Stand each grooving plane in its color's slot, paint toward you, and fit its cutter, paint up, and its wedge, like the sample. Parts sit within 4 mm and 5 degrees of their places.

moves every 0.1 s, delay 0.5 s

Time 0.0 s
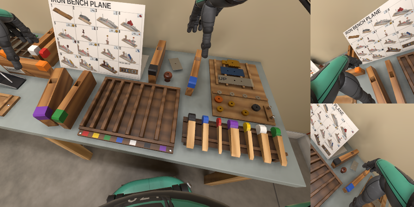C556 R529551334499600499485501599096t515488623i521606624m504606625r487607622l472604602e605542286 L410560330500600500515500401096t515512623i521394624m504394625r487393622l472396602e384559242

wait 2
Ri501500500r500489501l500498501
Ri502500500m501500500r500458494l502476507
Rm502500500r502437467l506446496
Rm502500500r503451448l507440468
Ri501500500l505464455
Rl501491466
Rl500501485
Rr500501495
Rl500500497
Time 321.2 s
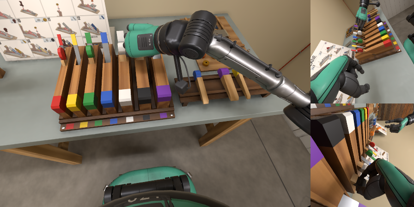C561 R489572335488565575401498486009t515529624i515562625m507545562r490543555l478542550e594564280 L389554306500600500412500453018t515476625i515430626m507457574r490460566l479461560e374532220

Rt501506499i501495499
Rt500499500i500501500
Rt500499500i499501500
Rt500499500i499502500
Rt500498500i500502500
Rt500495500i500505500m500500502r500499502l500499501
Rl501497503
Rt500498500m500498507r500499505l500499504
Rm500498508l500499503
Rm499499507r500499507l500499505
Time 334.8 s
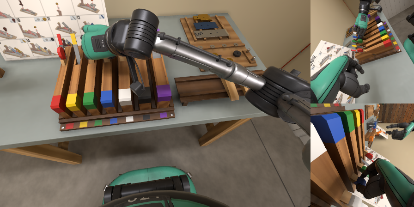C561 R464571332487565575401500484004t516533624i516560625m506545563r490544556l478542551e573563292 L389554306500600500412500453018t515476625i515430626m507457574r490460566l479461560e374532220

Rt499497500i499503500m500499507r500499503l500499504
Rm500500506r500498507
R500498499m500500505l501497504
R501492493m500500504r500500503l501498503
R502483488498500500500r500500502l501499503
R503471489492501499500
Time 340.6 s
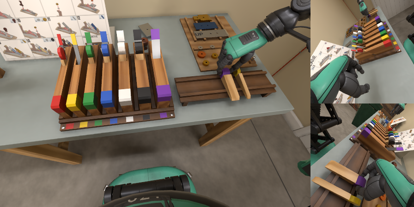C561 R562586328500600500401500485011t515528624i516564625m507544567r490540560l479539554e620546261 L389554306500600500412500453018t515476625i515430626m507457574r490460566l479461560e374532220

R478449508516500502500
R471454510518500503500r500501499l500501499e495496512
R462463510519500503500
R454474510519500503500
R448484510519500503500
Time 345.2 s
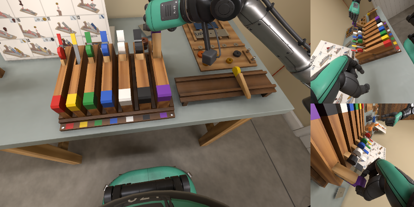C561 R502560345488565575401500485011t515528624i515564625m507545563r490542556l478542551e600558280 L389554306500600500412500453018t515476625i515430626m507457574r490460566l479461560e374532220

R501511491
R501508492t503524492i504475491
R501506491t503522492i504477491
R501505493t504520493i504478492
Rt504518494i504480493
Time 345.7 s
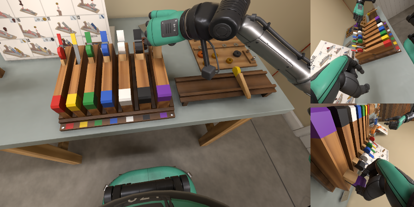C561 R503568340488565575401501484011t515529624i516564625m507545563r490543556l478542551e603560275 L389554306500600500412500453018t515476625i515430626m507457574r490460566l479461560e374532220

hold
Rt503518495
hold
hold
R500500499i502481493
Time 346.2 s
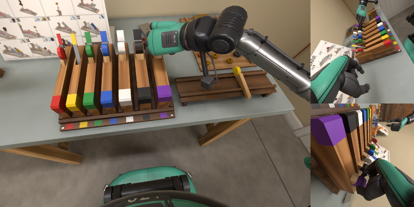C561 R503572337488565575401500484011t514529624i515565625m507545563r490543556l478542551e605561272 L389554306500600500412500453018t515476625i515430626m507457574r490460566l479461560e374532220

R500499500t503517495i502481494
R500499502i503482494
R500499502t503518495i503481494
R500499502
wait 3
Rt501509498i501491498
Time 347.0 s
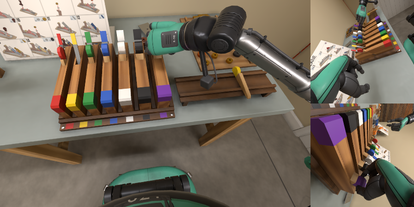C561 R503572337488566575401501484011t515528624i515565625m507545563r490543556l478542551e605561273 L389554306500600500412500453018t515476625i515430626m507457574r490460566l479461560e374532220

Rt499500500i500499500
Rt500499500i500501500
Rt500499500i500501500
Rt500498500i500502500
Rt500497500i500502500
Rt500495500i500506500m500498503r500499502l500499503
Ri500504500m500499506r500498506
Rt500498500m499500506r500499505l501498506
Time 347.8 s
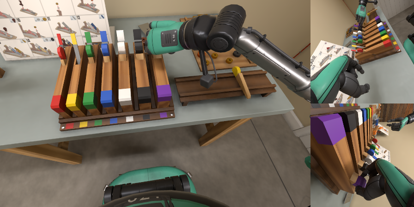C561 R503572338488566575401501484014t515527625i515566626m507545563r490543556l478542551e604561274 L389554306500600500412500453018t515476625i515430626m507457574r490460566l479461560e374532220

Rm499500506l500499503
Rm500500502r500500502l500500503
Rm500500502r500500502l500500502
R501495496m500500502
R502487489499500500500r500500502l500500501
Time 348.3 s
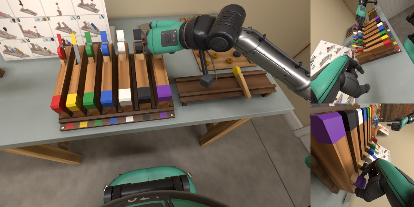C561 R503572338488566575401501484020t515522625i515571626m507543566r490542559l478541553e604561273 L389554306500600500412500453018t515476625i515430626m507457574r490460566l479461560e374532220

R503475488494500499500m500500502l500500501
R505464492487500498500m500500502
R516466497482500497500t500502500i500499500r500499501
R533479498481500497500l501499501
R549494498481501497500t500503499i500496499r500499501
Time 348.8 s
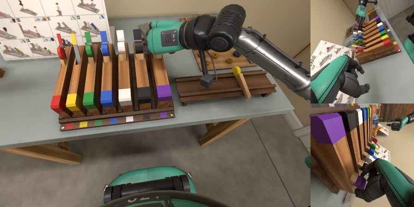C561 R503571338488566574401501484021t515521625i515572626m506543572r490541563l478540558e605561273 L389554306500600500412500453018t515476625i515430626m507457574r490460566l479461560e374532220

R558503498482501498500t500502500i500498500
R561507499482501498500t500502500i500497500
R560509499482500497500t501506499i501493499m500500499r500500499l500500499
R560510499483500497500t499500500i500498500m500501500r499500500l500501500
R560510499483501497500t500504499i500495499l500500499
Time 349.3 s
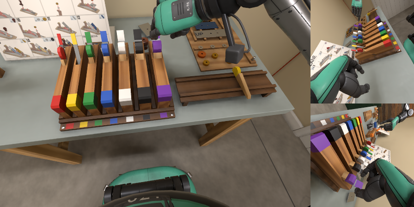C561 R510558333491580559401501484019t515523625i515572626m506543574r490540565l478540559e606553278 L389554306500600500412500453018t515476625i515430626m507457574r490460566l479461560e374532220

R561509499483501497500t499500500i499500500m500500501r500500501l500500501e512484485
R561509498482500497500t500501500i500498500e508487490
R558513499483500497500t501505499i501495499m500500498r500501498l500500499
R553521499485501497500t500499500i500501500m499500500r500501500l501500500
R539527499489501498500t500503499i500497499m499500500r500500499l501500499
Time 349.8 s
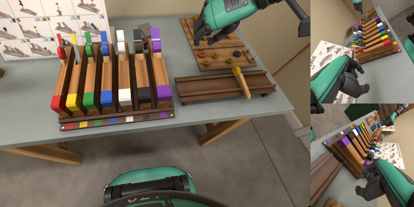C561 R539562332495594533401500484012t515528624i516565625m506543573r490540565l479539559e617545266 L389554306500600500412500453018t515476625i515430626m507457574r490460566l479461560e374532220

R521529499494500499500t499499501i499502501m500500501r500500501l500500501
R507524499t500502500i500498500l499500500
Rt501506499i501493498m500500498r500500498l500500498
R500503500500500499500t500499500i500501500m500500501r500500501l501500500
Rt500497501m500500501r500500501l501500501
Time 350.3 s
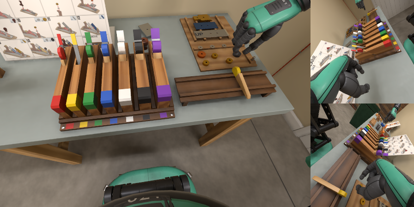C561 R568568330499600506401499485007t515530623i516562625m506544573r490541565l479539559e621540261 L389554306500600500412500453018t515476625i515430626m507457574r490460566l479461560e374532220

hold
R500501500
R500510500
R501519500
R501522500
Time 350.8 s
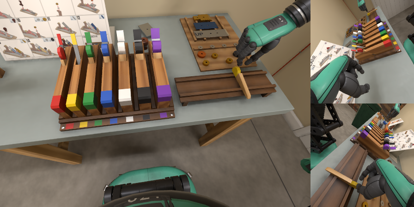C561 R573577330499600500401500485003t515533623i516559624m506543573r490540565l479539558e622541259 L389554306500600500412500453018t515476625i515430626m507457574r490460566l479461560e374532220

R501519500
R500512500
hold
hold
Rt500503500i500499500
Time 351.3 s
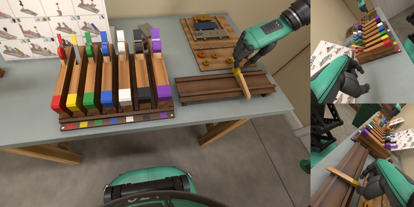C561 R574581330500600500401500485009t515529624i516563625m506544574r490541566l479539560e622542259 L389554306500600500412500453018t515476625i515430626m507457574r490460566l479461560e374532220

Rt500505500i500496500
Rt500505500
Rt500505500i500496500
Rt500504500i500496500
Rt499500500i501496500
Rt500504499i500496499r500500499l500500499
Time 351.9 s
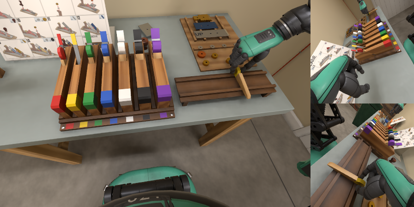C561 R574586330500600500401500485009t515530624i516563625m506544574r490541566l479539560e622543259 L389554306500600500412500453018t515476625i515430626m507457574r490460566l479461560e374532220

Rt501510497i501492497m500500497r500500497l500500498
Rt502514495i502489495l501500497
Rm500500497r500500497
Rt501514496i502487496m500500497r500500497l501500497
Rt501513496m500500497r500500497
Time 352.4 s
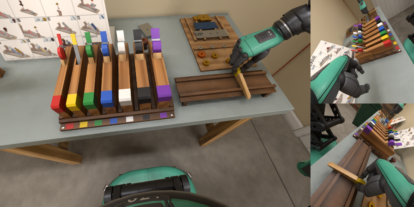C561 R574586330500600500401500485002t515534625i516559626m506544574r490541566l479539560e622543259 L389554306500600500412500453018t515476625i515430626m507457574r490460566l479461560e374532220

Rm500500497r500500497l500500498
Rm500500497r500500497l500500498
R500494500
R500484500i502487495m500500497r500501498l500501498
R493471501503500500500
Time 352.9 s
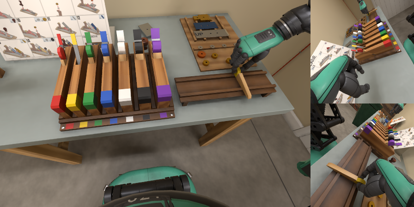C561 R574586330500600500401500485000t515536624i516558625m506544571r490540562l479539556e622543259 L389554306500600500412500453018t515476625i515430626m507457574r490460566l479461560e374532220

R483461502507501501500m500500497r500501498
R473454504511500502500
R469451505514500502500m500501498r499501499l500501499e500492504
R465453505515500502500
R460457504514500502500
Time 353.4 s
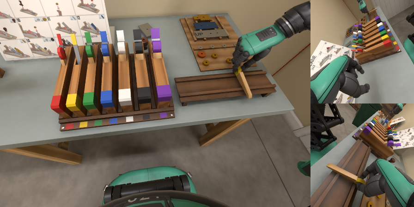C561 R574584330500600500401500485000t515536624i516558626m506544566r490540558l479540553e622543259 L389554306500600500412500453018t515476625i515430626m507457574r490460566l479461560e373532220

R454464503513500503500r500501499
R448473503512500503500
R444484502511500502500
R441491501510500502500
R440496500510500502500
